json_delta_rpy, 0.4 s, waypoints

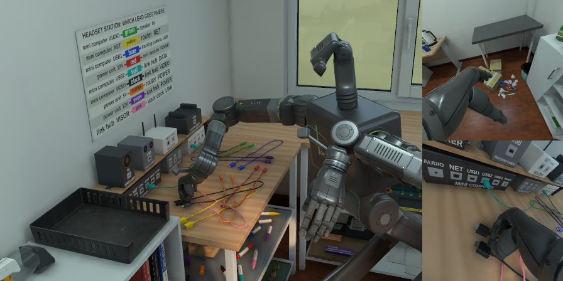R 508 -336 -1, 17 2 -98, 12 -99 0, 0, tips 18 41 104, 20 51 106, 7 44 70, -10 40 63, -21 39 57. L 396 339 270, 35 -22 -91, -52 -85 0, 96, tips 15 12 123, 21 -106 124, 4 -106 125, -13 -107 122, -28 -104 102. Base. Camera 935 1231 907, -31 -87 -38, -93 35 -6

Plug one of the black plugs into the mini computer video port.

{"right": {"position": {"x": -0.6, "y": 0.7, "z": -3.3}, "rotation": {"roll": -0.3, "pitch": 0.2, "yaw": 0.0}, "thumb": {"thumb_x": 4.9, "thumb_y": 25.2, "thumb_z": -19.9}, "index": {"index_x": 6.0, "index_y": -25.0, "index_z": -22.0}, "middle": {"middle_x": 0.0, "middle_y": 0.1, "middle_z": -4.0}, "ring": {"ring_x": 0.0, "ring_y": 0.0, "ring_z": -4.1}, "little": {"little_x": 0.1, "little_y": 0.4, "little_z": -2.9}}, "left": {"position": {"x": 0.4, "y": -0.2, "z": 0.0}, "rotation": {"roll": 0.0, "pitch": 0.1, "yaw": 0.0}, "middle": {"middle_x": 0.0, "middle_y": 0.1, "middle_z": 0.0}}}
